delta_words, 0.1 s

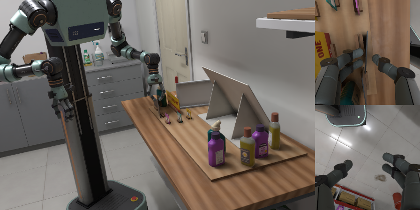R -474 452 1232, 0 100 0, 78 0 -62, 57, tips 0 -37 145, 12 36 146, -12 36 146. L -59 549 1653, 2 98 -21, -99 0 -13, 16, tips 0 17 146, 12 -16 146, -12 -16 146. Base. Camera 667, -3 34 94, 99 10 0

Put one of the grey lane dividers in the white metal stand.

R right 0 tipaway 0 open 1t500500500i500501500m500501500 L down 2 near 1 tipaway 0 open 1i500500500m500500500 B500500500
